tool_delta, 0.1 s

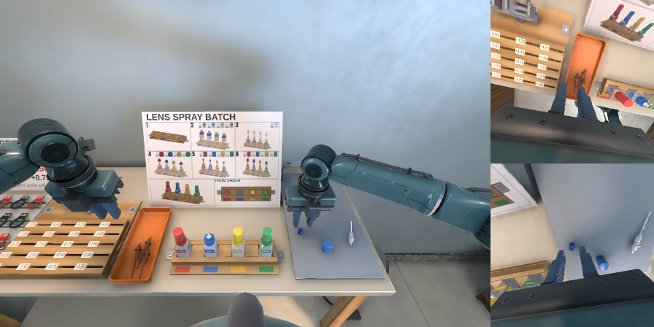R 158 505 352, 0 100 -2, 100 0 2, 27. L -308 401 303, 0 99 11, 100 0 2, 20. Base. Head 0 40. Camera 1363, 0 64 76, 100 0 0

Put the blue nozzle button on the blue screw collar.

R499499520 L500500500 B500500500 E499500
